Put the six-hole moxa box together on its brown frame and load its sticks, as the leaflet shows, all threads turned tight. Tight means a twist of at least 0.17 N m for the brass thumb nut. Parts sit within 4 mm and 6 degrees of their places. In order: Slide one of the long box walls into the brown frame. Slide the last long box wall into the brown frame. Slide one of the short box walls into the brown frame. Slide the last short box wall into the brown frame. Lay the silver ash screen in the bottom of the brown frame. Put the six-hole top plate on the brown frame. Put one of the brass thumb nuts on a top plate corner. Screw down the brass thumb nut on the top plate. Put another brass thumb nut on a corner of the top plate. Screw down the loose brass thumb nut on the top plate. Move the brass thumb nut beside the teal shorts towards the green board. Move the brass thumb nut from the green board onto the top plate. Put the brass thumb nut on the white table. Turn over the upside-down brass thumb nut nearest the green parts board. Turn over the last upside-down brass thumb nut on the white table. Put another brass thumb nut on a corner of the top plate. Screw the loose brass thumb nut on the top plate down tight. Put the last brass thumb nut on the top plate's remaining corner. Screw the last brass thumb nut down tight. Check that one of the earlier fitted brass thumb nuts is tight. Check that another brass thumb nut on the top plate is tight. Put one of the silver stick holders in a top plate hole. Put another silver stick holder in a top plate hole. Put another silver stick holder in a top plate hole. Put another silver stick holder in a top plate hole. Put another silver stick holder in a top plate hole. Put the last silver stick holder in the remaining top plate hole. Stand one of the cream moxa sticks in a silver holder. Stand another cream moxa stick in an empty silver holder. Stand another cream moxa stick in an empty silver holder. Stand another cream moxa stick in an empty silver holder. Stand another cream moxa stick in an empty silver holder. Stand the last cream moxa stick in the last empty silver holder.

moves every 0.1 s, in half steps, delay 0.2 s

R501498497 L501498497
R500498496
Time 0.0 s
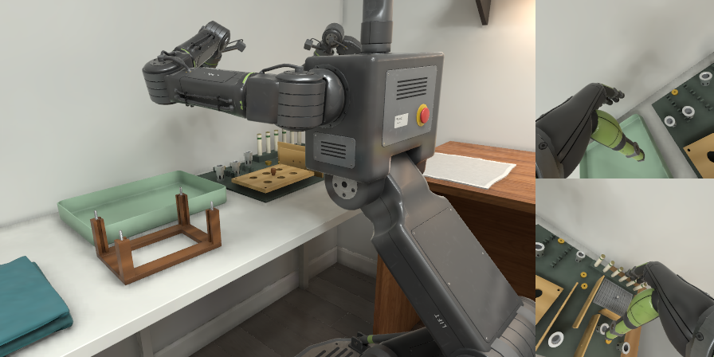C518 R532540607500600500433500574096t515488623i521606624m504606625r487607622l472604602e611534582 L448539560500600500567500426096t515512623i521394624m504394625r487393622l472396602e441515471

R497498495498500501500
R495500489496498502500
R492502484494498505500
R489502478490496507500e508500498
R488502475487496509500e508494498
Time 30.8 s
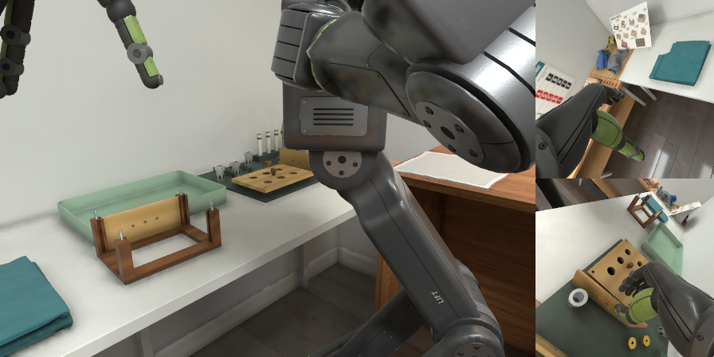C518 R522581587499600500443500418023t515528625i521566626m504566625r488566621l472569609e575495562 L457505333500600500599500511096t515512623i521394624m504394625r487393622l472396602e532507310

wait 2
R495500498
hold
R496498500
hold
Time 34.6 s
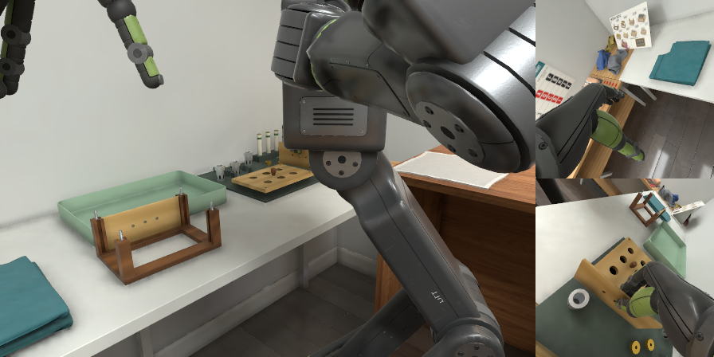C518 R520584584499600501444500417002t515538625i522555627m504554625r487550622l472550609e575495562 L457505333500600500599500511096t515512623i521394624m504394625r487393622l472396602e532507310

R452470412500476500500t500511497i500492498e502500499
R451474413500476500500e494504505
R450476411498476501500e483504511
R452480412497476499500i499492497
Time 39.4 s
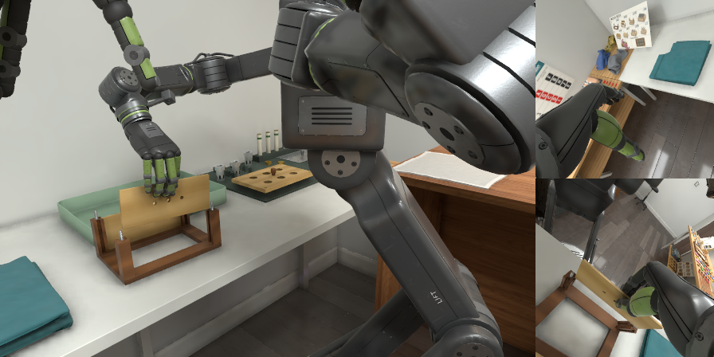C518 R443566435496600498576501435002t515538625i521556627m505554625r488550622l472550609e461516514 L457505332500600500599500511096t515512623i521394624m504394625r487393622l472396602e532507310

R501498502499498498500
R502498504497496495500
R502506504498496496500
R501514502
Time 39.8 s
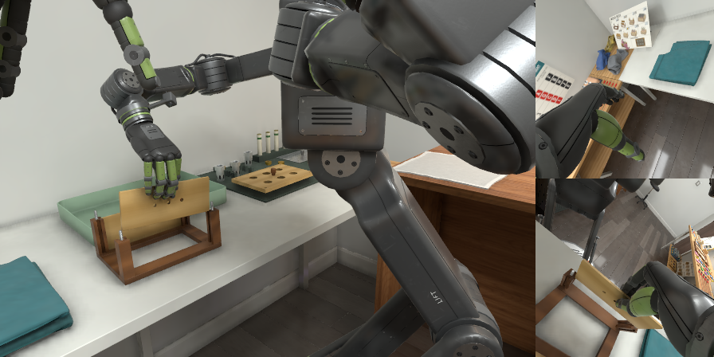C518 R443566435496600498576502435002t515538625i521556627m505554625r488550622l472550609e461517514 L457506332500600500599500511096t515512623i521394624m504394625r487393622l472396602e532507310

R503512501
hold
hold
hold
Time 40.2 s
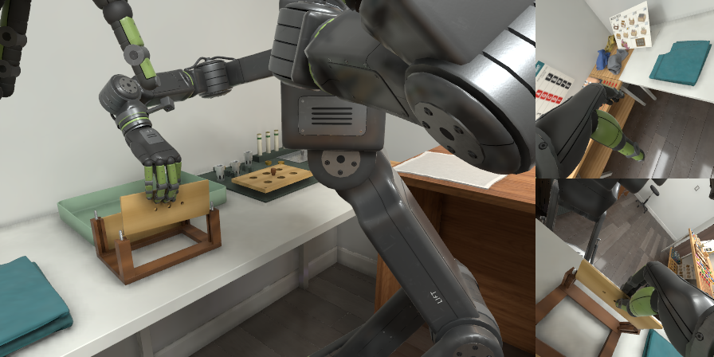C518 R443569435498600497577500436002t515538625i521555627m505554625r488550622l472550609e461519513 L457506332500600500599500511096t515512623i521394624m504394625r487393622l472396602e532507310

R501498502502500499500
R504498503
R502502499505500496500
R498504496505500493500
R499502498504500494500
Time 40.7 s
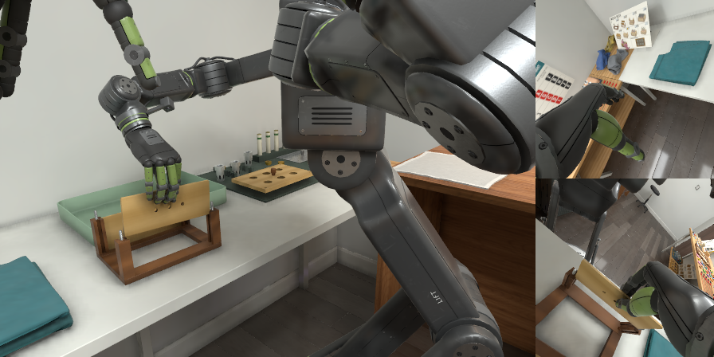C518 R443569435498600498577500436002t515538625i521556627m505554625r488550622l472550609e461518513 L457506332500600500599500511096t515512623i521394624m504394625r487393622l472396602e532507310

hold
hold
hold
R501498502
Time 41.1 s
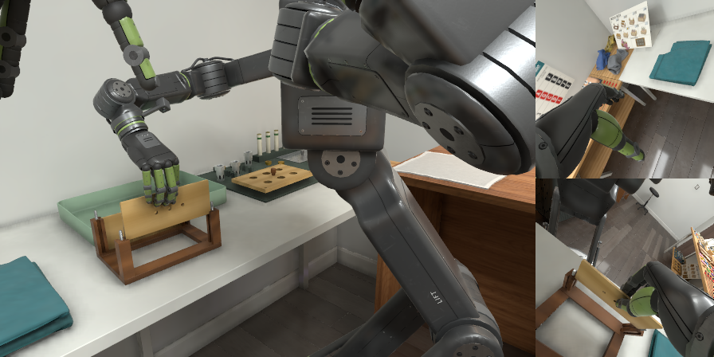C518 R443570435502600501577499436002t515538625i521555627m505554625r488550622l472550609e460519510 L457506332500600500599500511096t515512623i521394624m504394625r487393622l472396602e532507310

R501500502e496492497
R501512502
R503526501
R503540501
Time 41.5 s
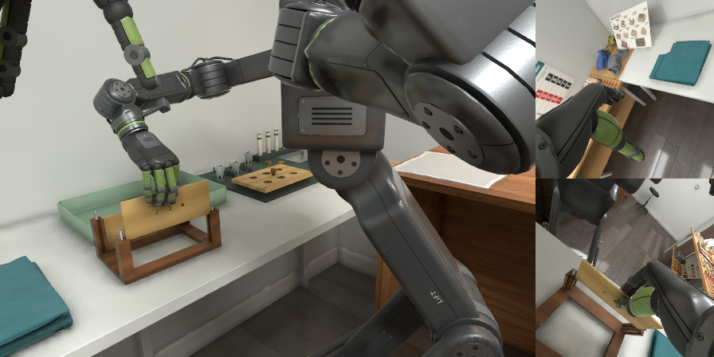C518 R443570435502600501577499436002t515538625i521555627m505554625r488550622l472550609e460518510 L457505332500600500599500511096t515512623i521394624m504394625r487393622l472396602e532507310

R501550502
R501554502
R503550501
R503540501
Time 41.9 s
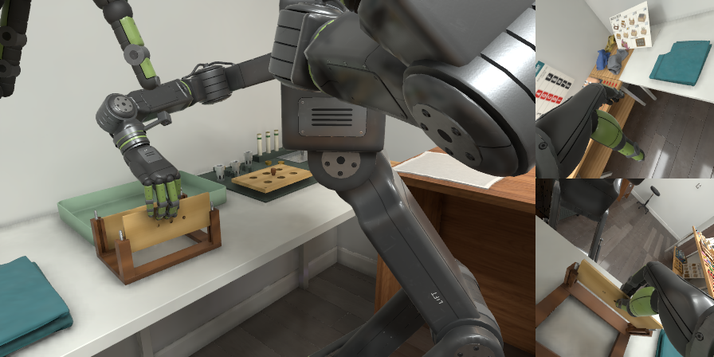C518 R443579435502600501577499436002t515538625i521555627m505554625r488550622l472550609e461523509 L457505332500600500599500511096t515512623i521394624m504394625r487393622l472396602e532507310

R503528501
R501516502
hold
hold
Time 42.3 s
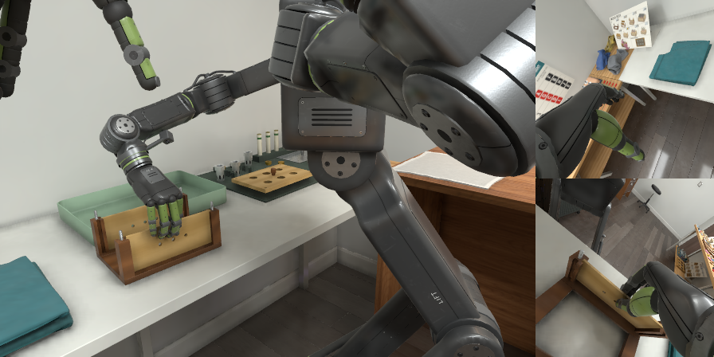C518 R443588435502600501577499436002t515538625i521555627m505554625r488550622l472550609e462528507 L457506332500600500599500511096t515512623i521394624m504394625r487393622l472396602e532507310

R501498502t500508497i500495498
R501496502t500503499i500498499r500499500
Rt500499500i500501500m500501500r500501500l500501500
Rt500497500i500503500m500504500r500504500l500504500
Rt500495500i499505500m500506500r500504500l500505500
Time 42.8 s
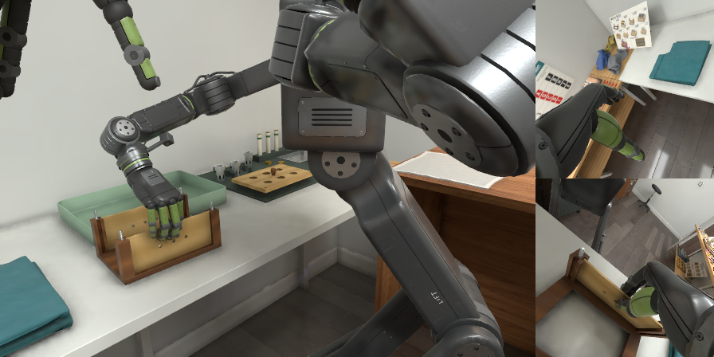C518 R443589435502600501577499436003t515537625i521556627m505554625r487551622l472550609e463528507 L457506332500600500599500511096t515512623i521394624m504394625r487393622l472396602e532507310

Rt500490499i500515500m500510500r500514500l500515500
Rt500493499i500509499m500507500r500511500
Rt500496499i501503499m499504500r500508499l501508500
Rr500503500l500505500
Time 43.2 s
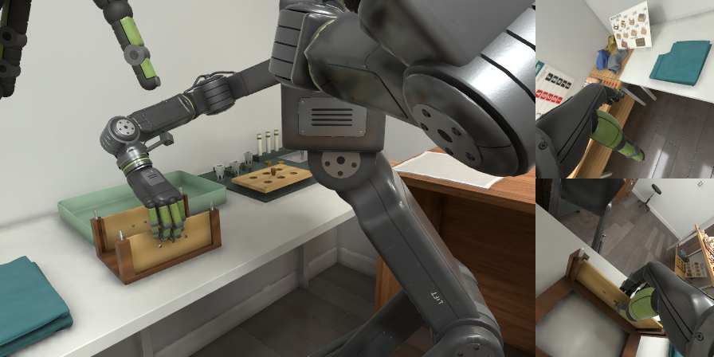C518 R443589435502600501577499436020t515530625i520566627m505563625r487560622l472560610e463528507 L457505332500600500599500511096t515512623i521394624m504394625r487393622l472396602e532507310

Rt500501500
R503480501r500501500l500502500e496486500
R504454503t500499500m500501500r500501500l500501500e493472508
R507446528501508502500i500501500m500502500r500501500l500501500e499470538
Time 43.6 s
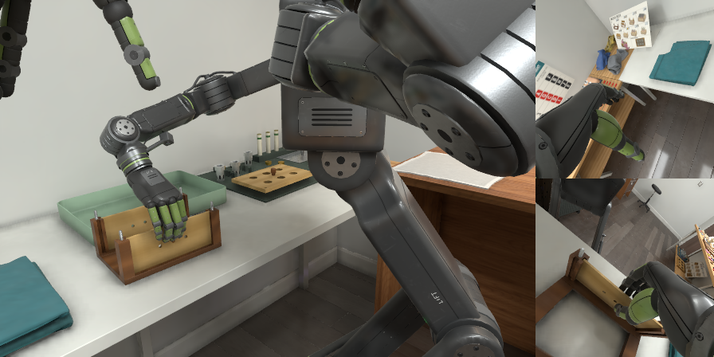C518 R443588435502600501577499436022t515528624i521566626m504565625r487565622l472567610e463528507 L457506332500600500599500511096t515512623i521394624m504394625r487393622l472396602e532507310

R515458566500520500500r500501500e516478583
R521472592500528500500e533486608
R525484601500532500500e546488611
R526488603500532500500
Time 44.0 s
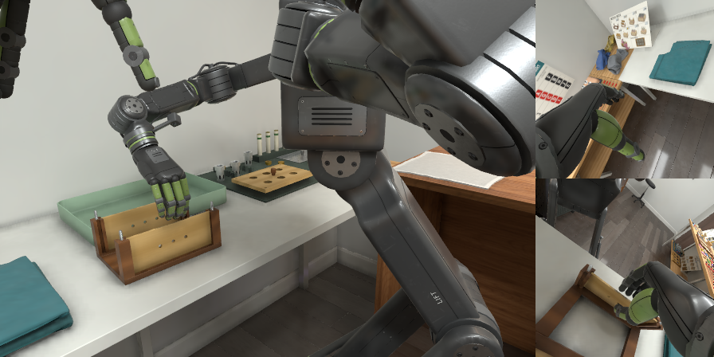C518 R445579444502600501570500429024t515527624i521567626m504566625r487566622l472568609e463522518 L457506332500600500599500511096t515512623i521394624m504394625r487393622l472396602e532507310

R526490603500532500500
R528492602500534500500
R531494603500534500500
R531496603502534499500e592480582
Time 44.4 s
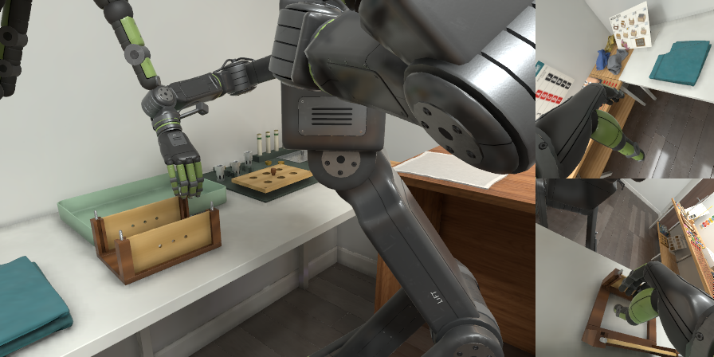C518 R450576467501600500550500414025t515527624i521567626m504567625r487567622l472568609e476520542 L457505332500600500599500511096t515512623i521394624m504394625r487393622l472396602e532507310

R531496603502536499500e595476571
R532494602501536502500e604480562
R534496601501536502500e609478554
R534496601500536500500e608474543
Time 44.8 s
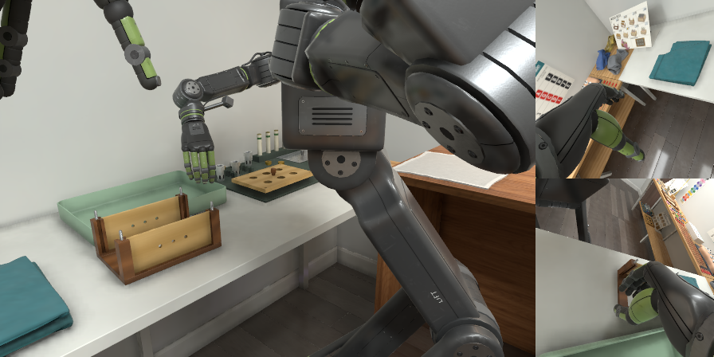C518 R457575492500600501522500402025t515527624i521567626m504567625r487567622l472568609e503516564 L457505332500600500599500511096t515512623i521394624m504394625r487393622l472396602e532507310

R535498599500536500500
R535498599502538499500
R536498596502536499500
R535498594500536500500
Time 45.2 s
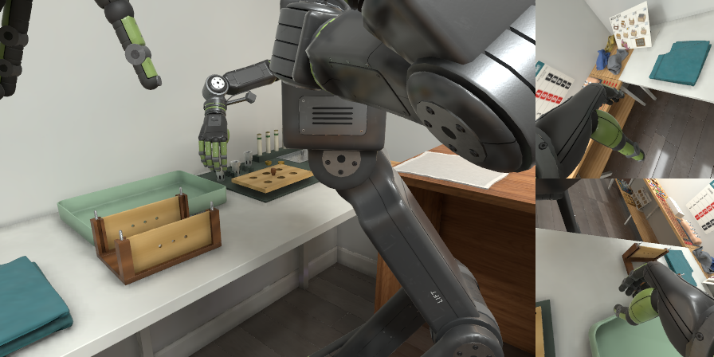C518 R464575512500600501497501400025t515527624i521567626m504567625r487567622l472568609e521511571 L457505332500600500599500511096t515512623i521394624m504394625r487393622l472396602e532507310

R536498591500536500500
R538498591502538499500
R539498588503536501500
R538498586501536502500
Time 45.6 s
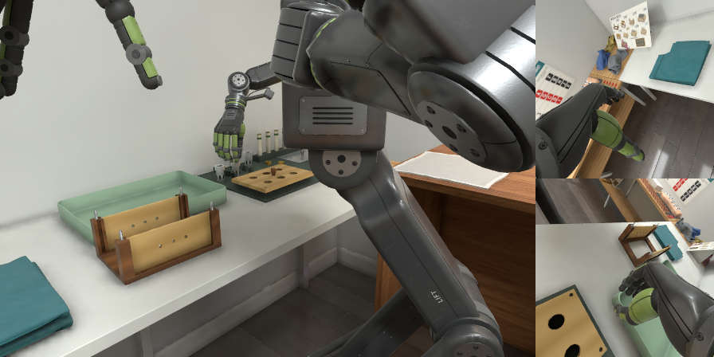C518 R472574533500600501469501405025t515527624i521567626m504567625r487567622l472568609e543505572 L457505333500600500599500511096t515512623i521394624m504394625r487393622l472396602e532507310

R539500583500538500500
R540500581500538500500e558480483
R541500580500536500500e551484482
R541500578500536500500e548484481
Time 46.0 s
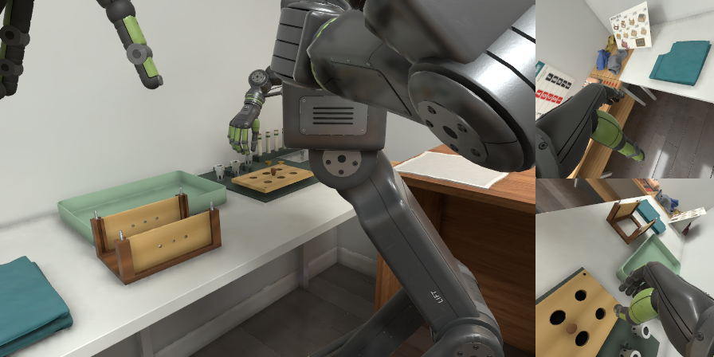C518 R480574552500600501443501418025t515527624i521567626m504567625r487567622l472568609e558498570 L457505333500600500599500511096t515512623i521394624m504394625r487393622l472396602e532507310

R541500575502536499500
R543500575502538499500
R542500573501538502500
R543500570501536502500
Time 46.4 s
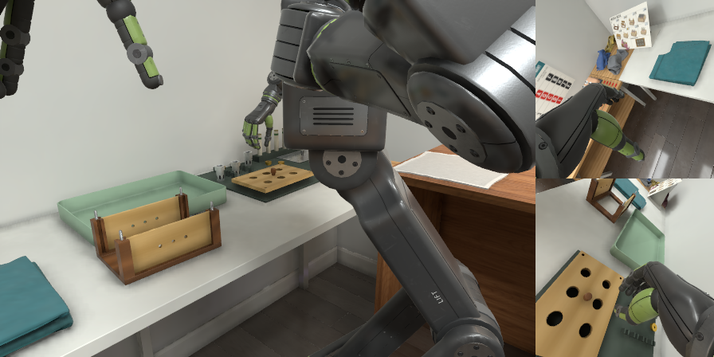C518 R490574569500600501423501437025t515527624i521567626m504567625r487567622l472568609e569495565 L457505333500600500599500511096t515512623i521394624m504394625r487393622l472396602e532507310

R543500570502536499500
R544502567502536499500
R545502565500536500500
R548502561500538500500
